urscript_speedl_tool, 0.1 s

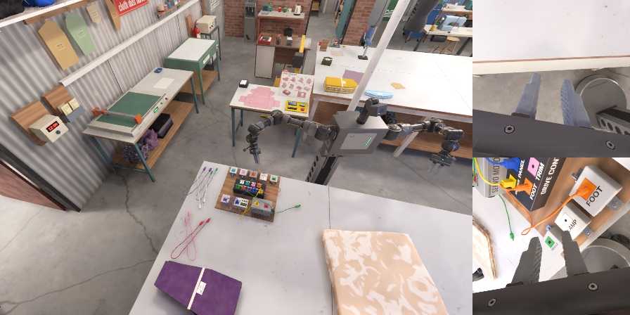R 166 1324 1112, 24 79 -57, -40 62 68, 27. L 1435 1226 923, -27 85 -45, -86 0 51, 27. Base. Camera 2391, -1 75 66, 100 1 0

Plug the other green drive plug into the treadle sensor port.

speedl(in_tool([-0.086, -0.183, 0.199, -0.03, -0.75, -0.13]), a=5) # right
rq_move(193) # right
speedl(in_tool([0.000, 0.000, 0.000, 0.00, 0.00, 0.00]), a=5) # left
rq_move(193) # left
set_base([0.000, 0.000, 0.00])
